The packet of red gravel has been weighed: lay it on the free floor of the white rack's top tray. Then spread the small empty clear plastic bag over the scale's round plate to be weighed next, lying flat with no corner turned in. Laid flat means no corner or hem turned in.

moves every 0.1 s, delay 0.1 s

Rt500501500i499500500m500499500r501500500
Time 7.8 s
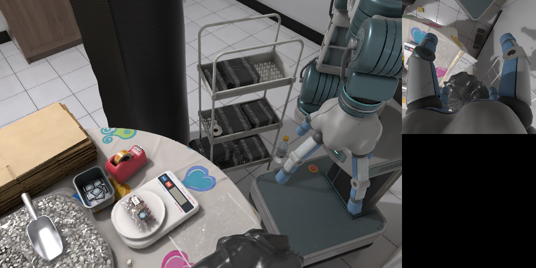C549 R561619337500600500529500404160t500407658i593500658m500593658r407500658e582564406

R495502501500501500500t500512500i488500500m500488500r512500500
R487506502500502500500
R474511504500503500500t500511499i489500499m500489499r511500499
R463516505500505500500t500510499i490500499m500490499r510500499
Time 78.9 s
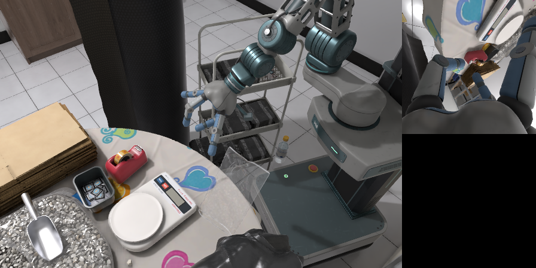C549 R499659410433570476434429476030t500475658i624500638m500524658r376500638e589566452

R532466490501493499500t500502499i499500501m500497499r501500501
R533474478501488498500t500503500i500500499m500497500r500500499
R532482467501486498500t500501500i499500500m500497499r501500501
R531488460502486498500t500502500i501500499m500499500r499500499
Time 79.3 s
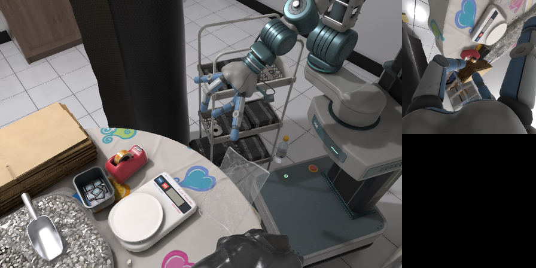C549 R513648402438572468437430466025t500477657i623500639m500522657r376500638e602564461

R530491457502487498500t500501500
R529492458501488498500
R529492458501488498500e495500497
R529492458501487499500
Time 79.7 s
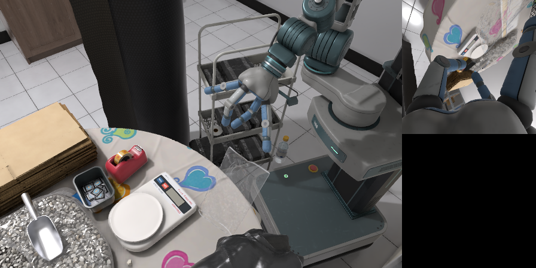C549 R524645386445574460441432455024t500478657i624500638m500521657r376500638e600564461

R525497459501487499500
R518506460501489498500
R505518467500493499500
R495526475
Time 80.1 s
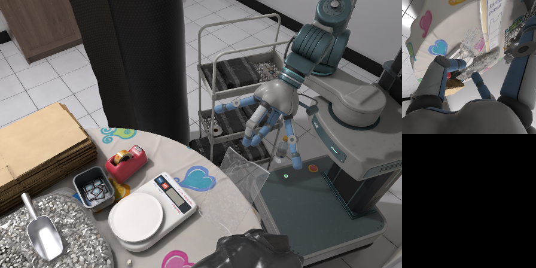C549 R533647368454575453449434445024t500478657i624500638m500521657r376500638e594564454

R490525485
R491519491
R495510496500500500500
hold
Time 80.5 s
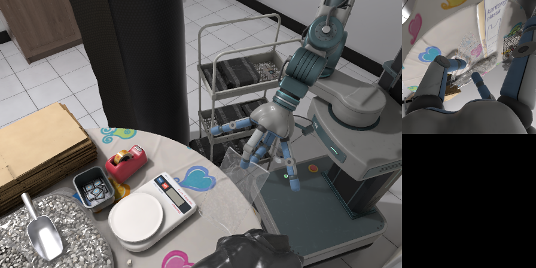C549 R530655363454575453449434444024t500478657i624500638m500521657r376500638e589565445

hold
hold
R500500501
R501500501
Rt500505500m500495500
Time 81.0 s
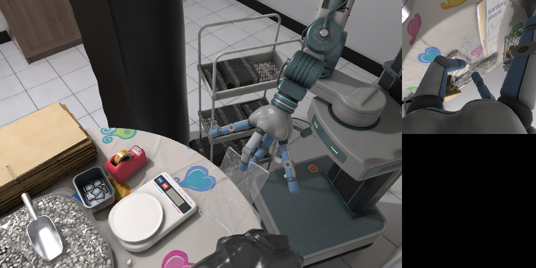C549 R530655363454575453449434444024t500478657i624500638m500521657r376500638e589565445

hold
Rt500505500m500495500
Rt500505500m500495500
Rt500505500m500495500
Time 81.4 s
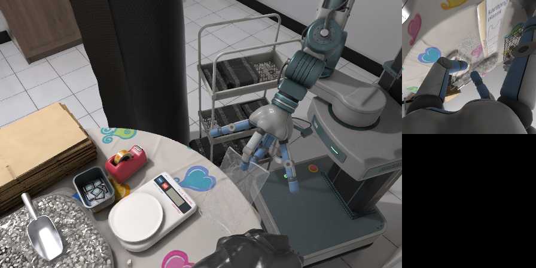C549 R530655363454575453449434444014t500484657i624500638m500516657r376500638e589565445

Rt500505500m500495500
Rt500505500m500495500
Rt500506500m500495500
Rt500507499m500495500
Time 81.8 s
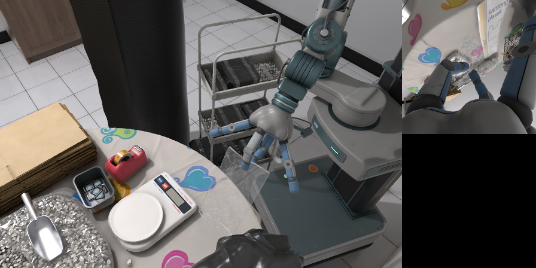C549 R530655363454575453449434444004t500488659i624500638m500511658r376500638e589565445

R499499500t500502499m500495500
Rt500501498m500495500
R500501500500500500500m500494499
R500501500t500508497i498500502m500495497r502500502
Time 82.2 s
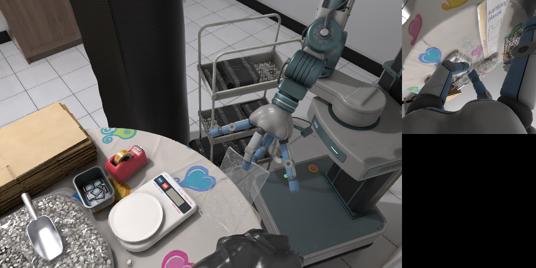C549 R530655363454575453449434444000t500488659i624500638m500507659r376500638e589565446

Ri494500505m500495496r505500504
Ri494500506r505500505
Rt500507497i494500505r506500505
Ri495500504r506500505
Ri497500502r504500503
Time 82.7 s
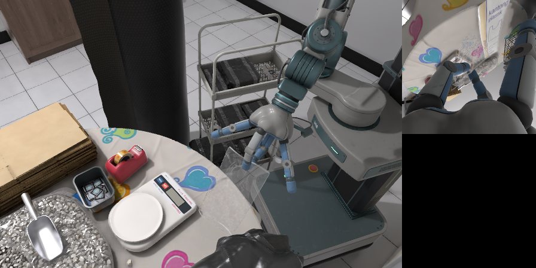C549 R530655363454576453449435444000t500490659i618500644m500508658r382500643e589565446

Ri497500502r503500502
Ri497500502
Ri497500502r503500502
Ri497500502r503500502
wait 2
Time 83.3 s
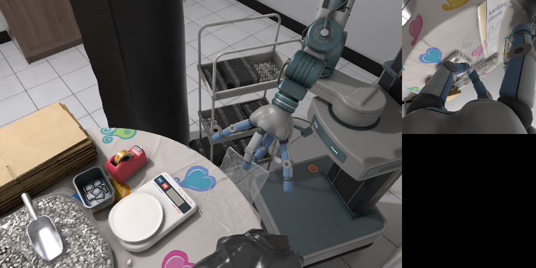C549 R530655363454576453449435444000t500490659i612500648m500508658r388500648e589565446

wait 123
R500500499499500501500
R500500499496500503500
R500500500494499505500
R500500499493499506500
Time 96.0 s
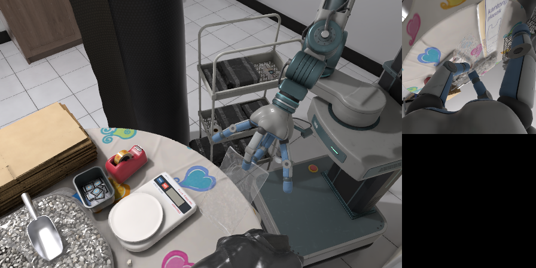C549 R530655364452572449452430447000t500490659i612500648m500508658r388500648e590565446

R499500499493500506500
R499500499492500506500
R499500499492500506500
R499499498493500506500
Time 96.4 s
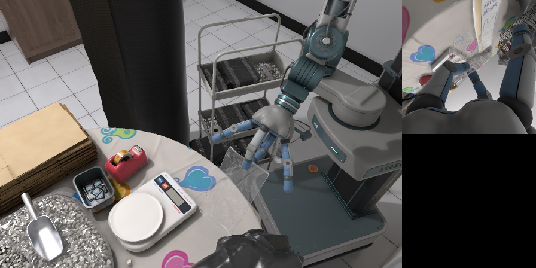C549 R531656364447562443458421455000t500490659i612500648m500508658r388500648e591565446

R499499498495500505500
hold
hold
hold
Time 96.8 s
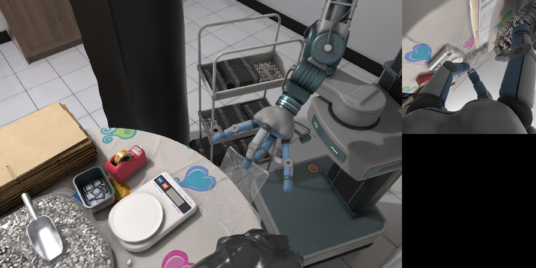C549 R531655364444557440461418458000t500489659i612500648m500507658r388500648e591566445

hold
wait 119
R499498498
R499496498
R499495498
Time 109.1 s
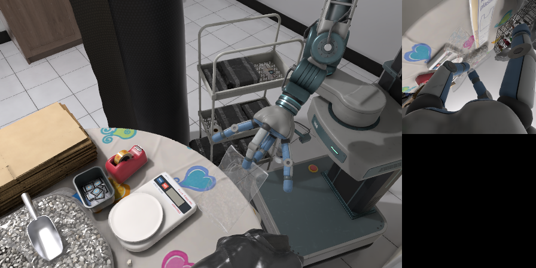C549 R530655364444557440461418458000t500488660i612500648m500506657r388500648e591565445

R499494498
R500500499500500500500
hold
R500501499
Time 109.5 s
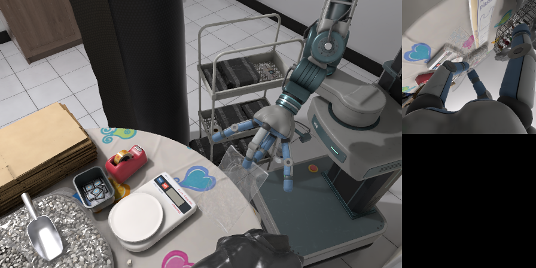C549 R530655364444558440461418458000t500489660i612500648m500506657r388500648e591565445

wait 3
R499500498
Rt500504497i504500497m500500499r496500497
Rt500498498i510500493m500507500r491500493
Rt500495498i511500492m500510500r489500491
Rt500495499i509500493m500509501
